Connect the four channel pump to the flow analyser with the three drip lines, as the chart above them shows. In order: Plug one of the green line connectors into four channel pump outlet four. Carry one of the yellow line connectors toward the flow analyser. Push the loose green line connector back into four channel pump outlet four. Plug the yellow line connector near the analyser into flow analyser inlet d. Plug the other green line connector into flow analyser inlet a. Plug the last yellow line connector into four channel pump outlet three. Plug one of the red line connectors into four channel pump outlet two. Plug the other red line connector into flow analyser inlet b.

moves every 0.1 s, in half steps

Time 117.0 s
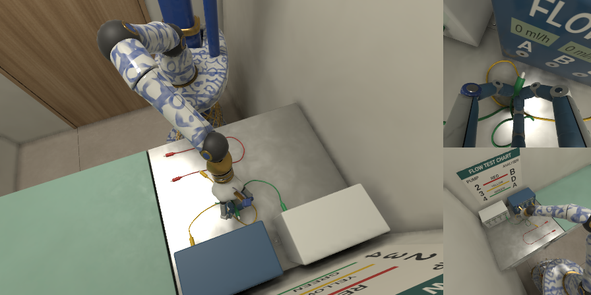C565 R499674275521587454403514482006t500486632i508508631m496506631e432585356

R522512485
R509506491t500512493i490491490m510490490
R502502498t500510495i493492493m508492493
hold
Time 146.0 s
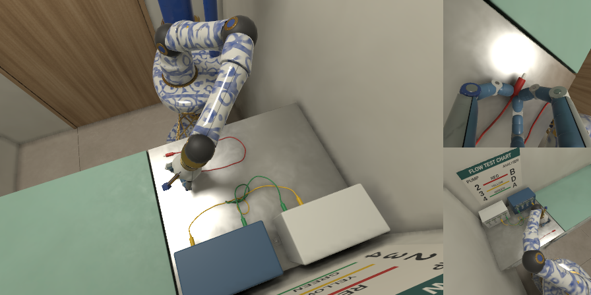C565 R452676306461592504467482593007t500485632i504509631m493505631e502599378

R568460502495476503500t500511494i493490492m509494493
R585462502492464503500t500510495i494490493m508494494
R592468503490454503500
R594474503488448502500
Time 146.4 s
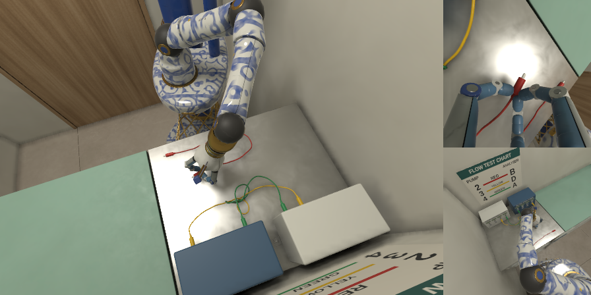C565 R471668306460591485441487580007t500485633i504509631m493506631e507594392

R597480502488448500500
R597486502488448500500i493490493
R597490500488448498500t500511494i492489492m509493493
R597492500488448496500t500512492i491489490m511492491
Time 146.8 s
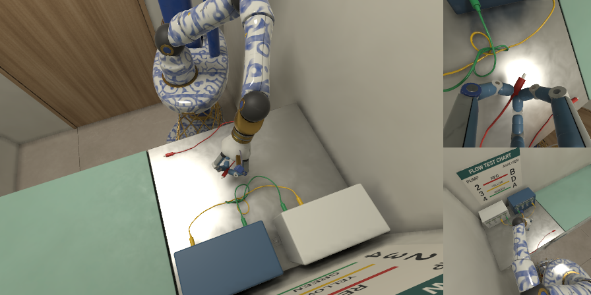C565 R493665305471588463414493551007t500485633i504509632m493505631e509589406

R597496498488448496500t500514491i490488488m512492489e495482538
R599500498489450494500i489487488m513491489e494484527
R600504496489452492500
R600508494489452492500
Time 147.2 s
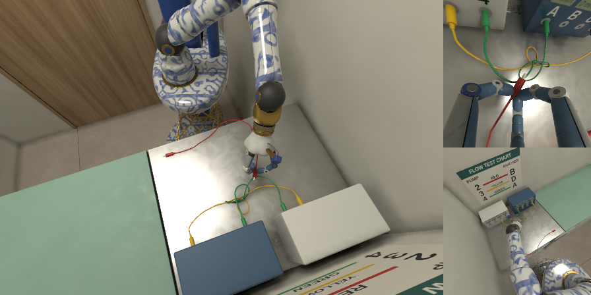C565 R515665304491585449401499516006t500485633i504509632m493505632e507585412

R600512490491452493500
R601516486493454491500
R599520484493458491500
R600524478493462491500
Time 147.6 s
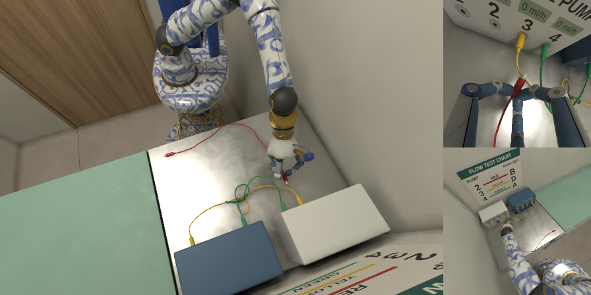C565 R539669301513582445401504483006t500485633i504509632m493505632e505584407

R599530472495466491500
R581528467497476492500
R562524464499488494500
R539518469
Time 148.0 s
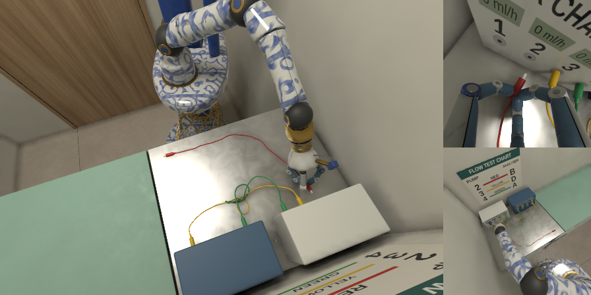C565 R556675294523581446405507469006t500485633i504509632m493505632e507591396

R520512477500498498500
R504506486
Rt500511494i493489492m509494493
R498500498
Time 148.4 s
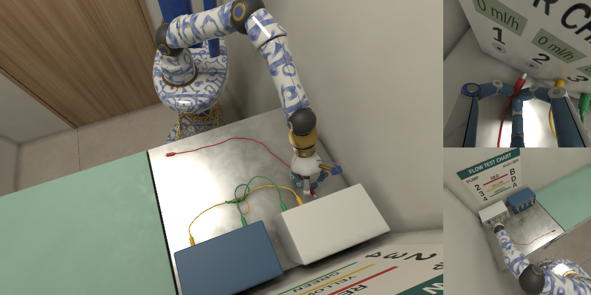C565 R557676292524581446405507468006t500485633i504509632m493505632e508595393

hold
Rm510493492
hold
R500498500
R500496498504498503500
R501494496508498503500
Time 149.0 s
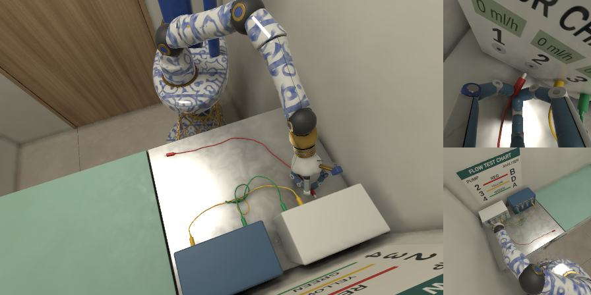C565 R557676292524582447406507468006t500485633i504509632m493505632e508595393

R499490494508498503500
R501488494507496505500
R501490492
R501494490
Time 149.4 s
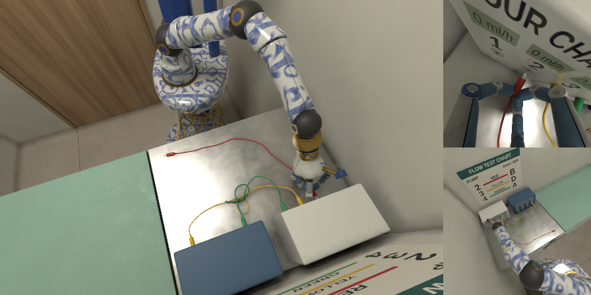C565 R557674290522585452406506467006t500485633i504509632m493505632e507596389

R501494490
R501494492
R503496494
R501498496496500497500t500512493i492489491
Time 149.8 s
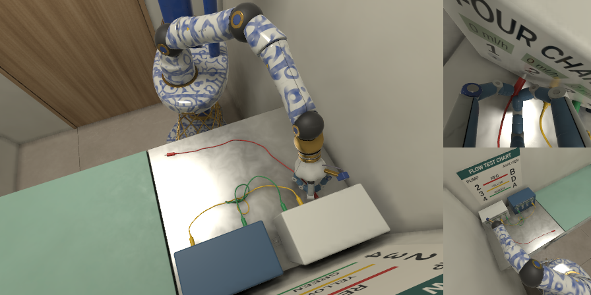C565 R558673289522585452406506467006t500486633i504509632m493505632e507597388

R499496496489502494500t500513492i491488489m512492490
R498492498483502493500t500514491i489487487m513491488
R500488498477502493500t500515490m514491487
R500488498473502490500i489487487
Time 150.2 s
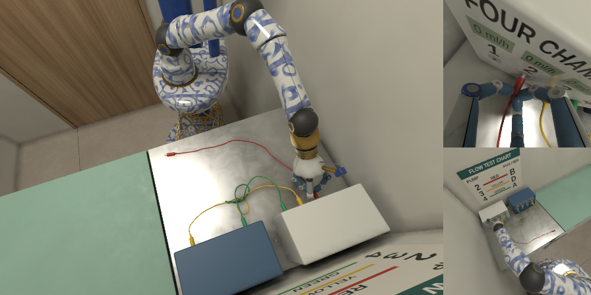C565 R558672288526578443406506467006t500485634i503509632m492505632e507594393

R498488498469502490500m515491488
R497488495473502492500
R499492496486502496500
hold
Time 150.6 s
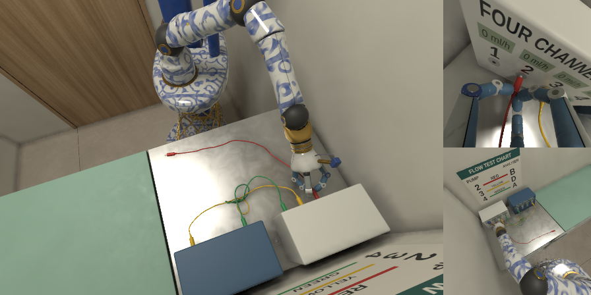C565 R558670288529566430406506467006t500485634i502509632m492505631e507591397

hold
hold
R499498492
R500498488
R502498486
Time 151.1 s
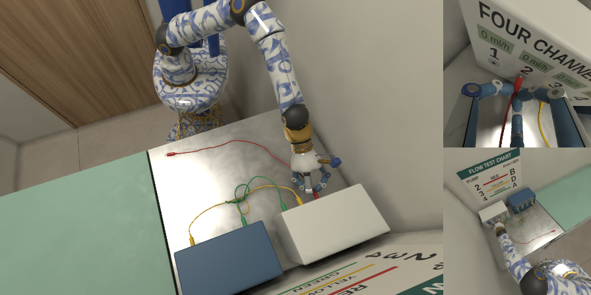C565 R558670288529566431406506466006t500485634i502509631m492505631e507591397

R503498482
R503498480
R503500482t500515490i491488489m514492490
hold
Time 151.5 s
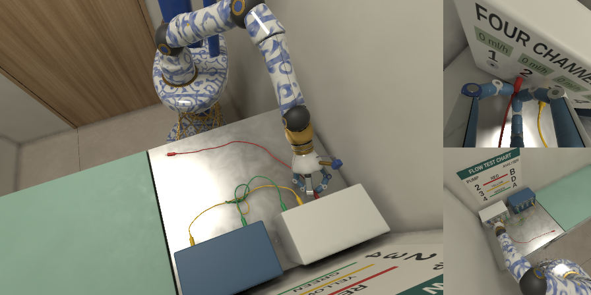C565 R558670287529566431406506466006t500485634i502509631m492505631e508593396

Ri490487488m515492489
R500498488
R499498492
R497498493
R497498495
hold
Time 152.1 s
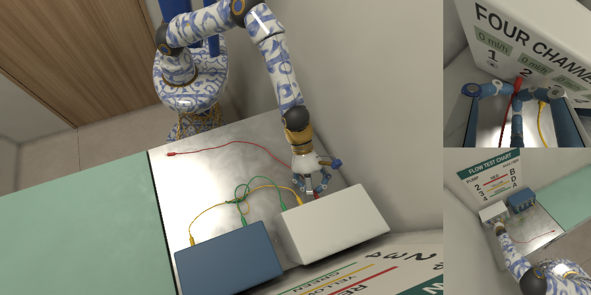C565 R558670287529566430406506466006t500485634i502508632m492504631e508592396

hold
R500500500500500500500
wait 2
Rt500516489
Rt500515490i489490488m514492489
Rt500507494i498495494m506497495
Rt500497497i510502499m494503499
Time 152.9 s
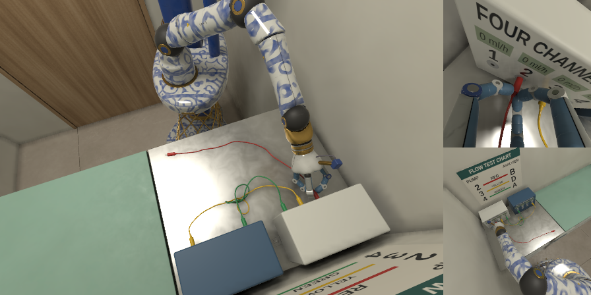C565 R558670287529566430406506466006t500485634i502509632m492505631e508592396

Rt500492500i515506501m488507501
Rt500491501i514505502m486507502
Rt500493500i510501502m491505502
Rt500498499m497502501
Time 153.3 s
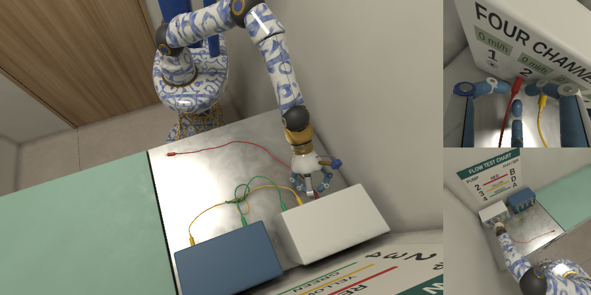C565 R558670287529566430406506466029t500477633i518513632m480511632e508592396

hold
R496498501t500501500i501500500
R491492505500502500500
R482486510500508500500
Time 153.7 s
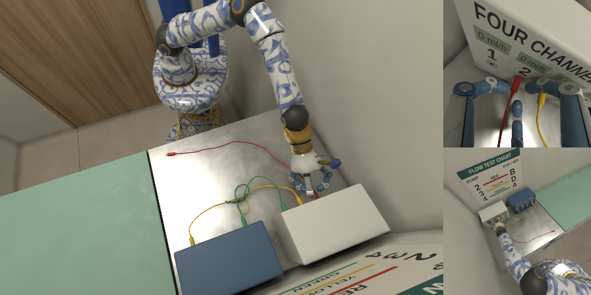C565 R557670287529566430406506467030t500477633i520511633m480512633e507591397

R473478518504514503500
R460470525509522507500
R445464529516532512500
R437458531522540515500
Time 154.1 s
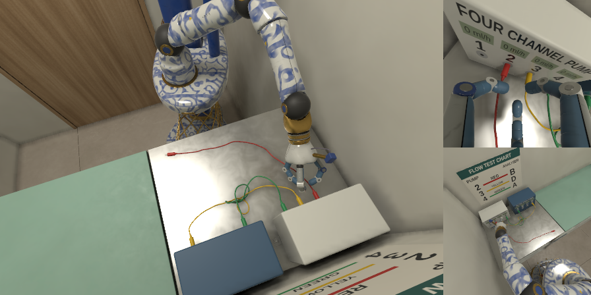C565 R548664292514571431402503483030t500477633i520512633m480512633e511592407

R429456532528546516500
R419458531530552516500
R415462530531556512500
R413468530531556510500
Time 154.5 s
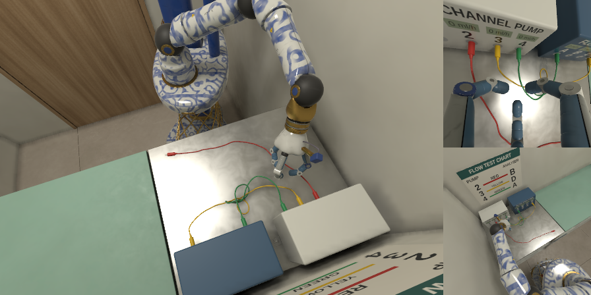C565 R530655300485584448402494519030t500477633i520512633m480512633e513594409

R409470529529556506500
R405474529526556504500
R403480530522556501500
R401486530516558500500
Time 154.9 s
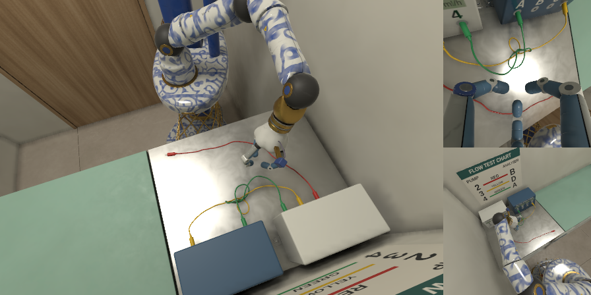C565 R510650307467591475418486555030t500477633i520512633m480512633e510592402

R396490532510558499500
R394496531506556501500e493496491
R394502533504554501500e497500492
R394510533502552500500
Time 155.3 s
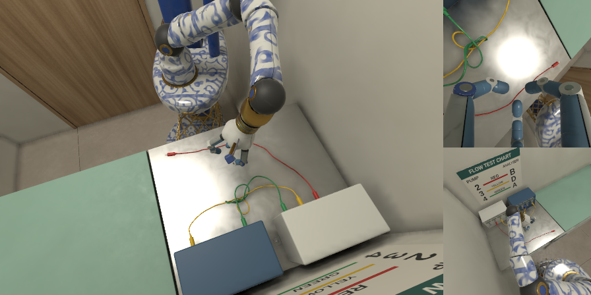C565 R487649315462592494447483583030t500477633i520512633m480512633e508590400

R394516531502552500500
R394524531502550502500
R394536531502546502500
R396546532502540500500
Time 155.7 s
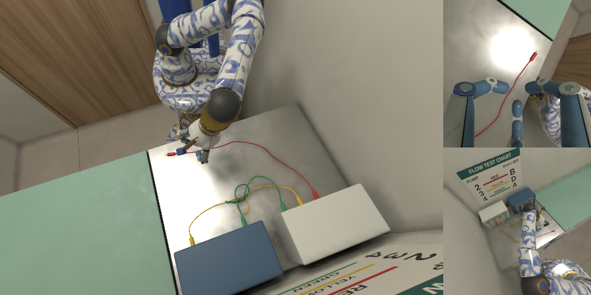C565 R464654323462592508480483597030t500477633i520512633m480512633e506590396

R401556530502532500500
R411564526500524502500
R435562519
R460552512
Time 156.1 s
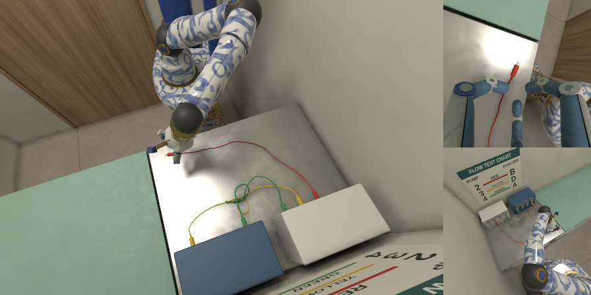C565 R446667328465592516498483598030t500477633i520512633m480512633e505593389

R481538507
R492524503
R496510501500500500500
hold
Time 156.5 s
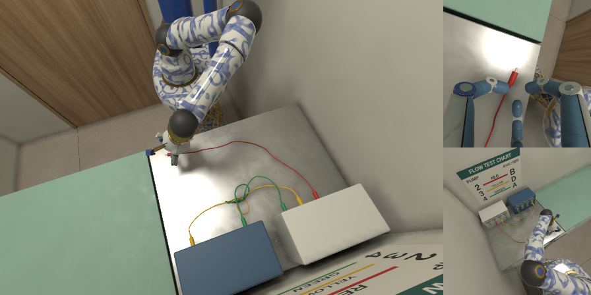C565 R443673330464592516498482598030t500477633i520512633m480512633e505595388

hold
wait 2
R500500500
R500508500
R498516502500498500500
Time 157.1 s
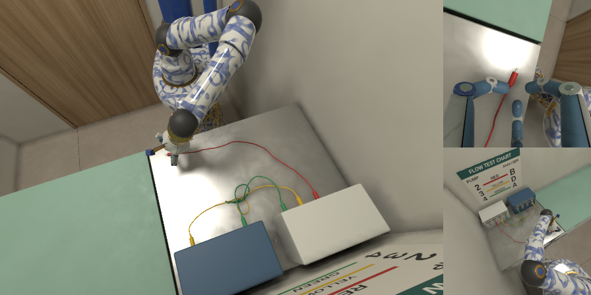C565 R443674330464592515498483598030t500477633i520512633m480512633e505595388

R494526501500496500500
R494532501
R496532499500498500500
R498526500
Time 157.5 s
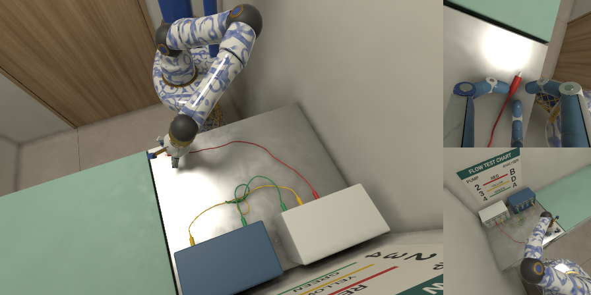C565 R442680330464592515496482598030t500477633i520512633m480512633e506597386

R500520500
R500516502
R500512502m497499503
R500508502t500498503
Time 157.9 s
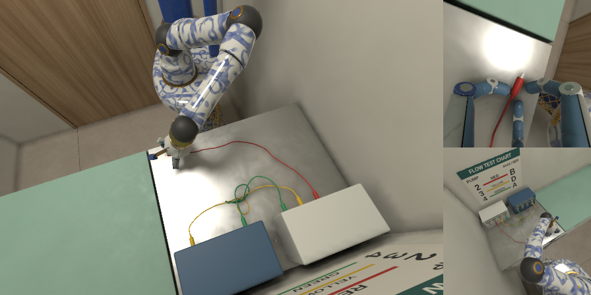C565 R442681330464592514495483598028t500479631i520512633m483512630e506597385

R498506502t500497504m495499504
Rm495499504
Rt500497504m494499505
Rt500496504
Rt500499503i498499500m496499504
R498508500t500503501i496497500m502497502
Rt500504501i496497500
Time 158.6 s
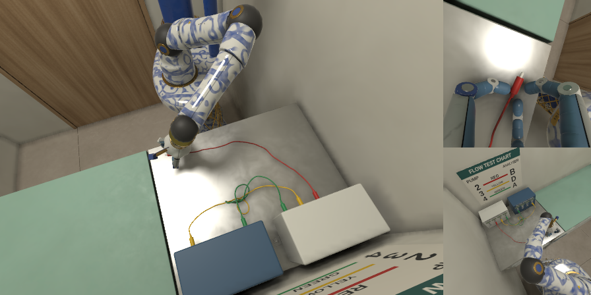C565 R442681330464592514495483598023t500480632i518510633m484510632e506597386

R498506500t500504501i495497500m503497501
Rt500503501i495498500m503497501
Rt500503501i495498500m503497501
Rt500498501i500500499m503497501
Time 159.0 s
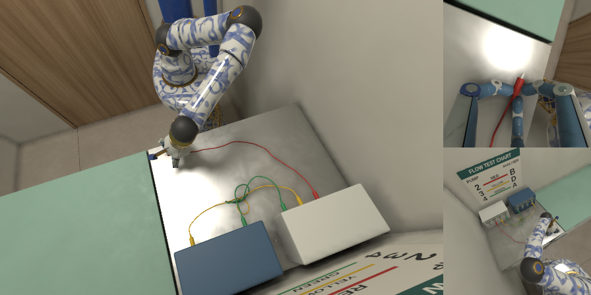C565 R442681329464592514495483598014t500485632i513509634m489508632e506597386

Rt500499501i499498499m499499501
R500506502t500501499i496496497m502498498
Rt500504498i492495495m504496496
Rt500506497i491494493m506495495
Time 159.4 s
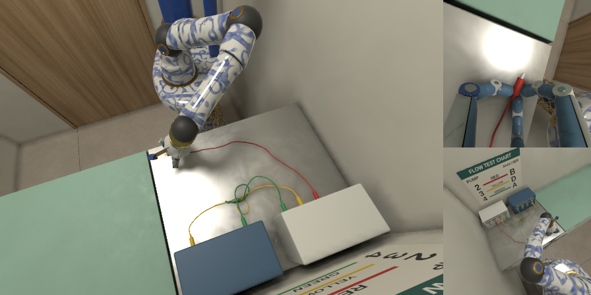C565 R441682330464592514495483598011t500484631i510509632m491506630e506597386

Ri492493494m506495496
hold
hold
R502490498t500508497i494492494m507495495
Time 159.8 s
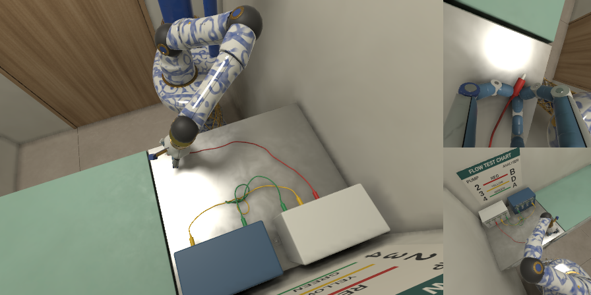C565 R442681330464592514495483598008t500484631i507509631m492505630e506597386

R505478495t500511494i490489490m511493491
R516462484498490502500t500511495i491490492m509494493
R528452472493478503500t500509495i494491494m507495495
R538456463487462504500
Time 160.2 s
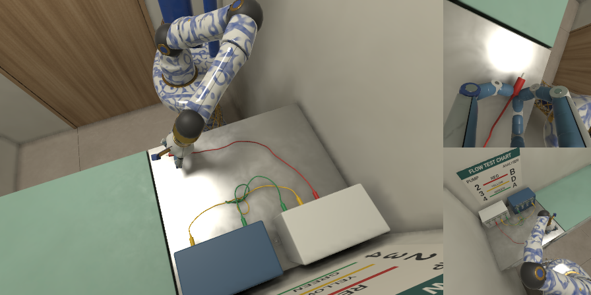C565 R446673324461592507484486598007t500485632i505509631m493505630e506594389

R542466458483448504500t500510495i494491494m508494494
R542476460482442501500t500511494i493490492m509493493
R540482459480440499500t500512493i491489491m511492491
R538486459478440497500t500513492i489488489m512491490
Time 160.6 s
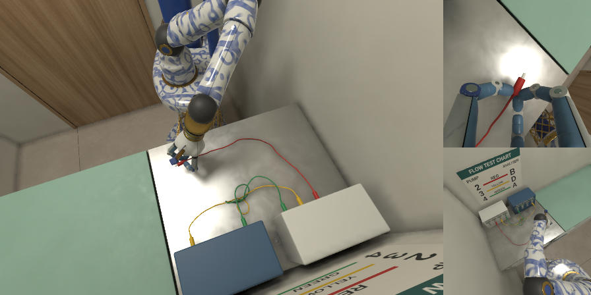C565 R455668314465591477443499582006t500485632i505509631m493505631e505586400

R538488459478440497500
R539492457479438493500t500514492
R537496455479438489500m513492489
R535500454481440489500
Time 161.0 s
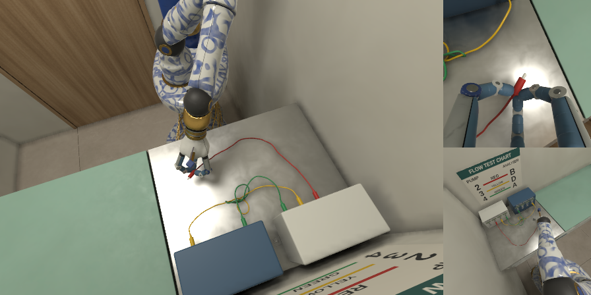C565 R464667304486587452413512548006t500486633i505509631m493505631e491571402

R537500453484442488500
R537498451484444486500e355450441
R533494450484448484500e373472439
R538496447488448484500e406498436
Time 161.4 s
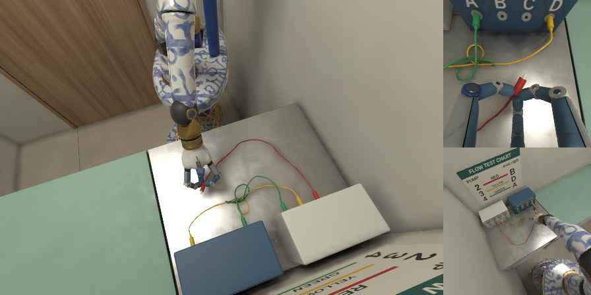C565 R473668293515581444403524508006t500486633i504509631m493506631e465562390

R543502438488446482500
R547512424490450482500
R550522416492458483500
R547528424496470487500
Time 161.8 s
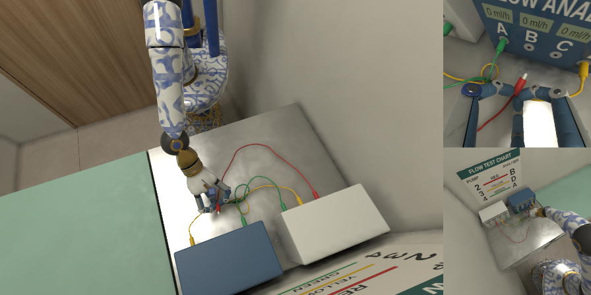C565 R485672277542576450409533475006t500486633i504509631m493506631e458570373

R533528436
R523524455
R514518472
R506510485
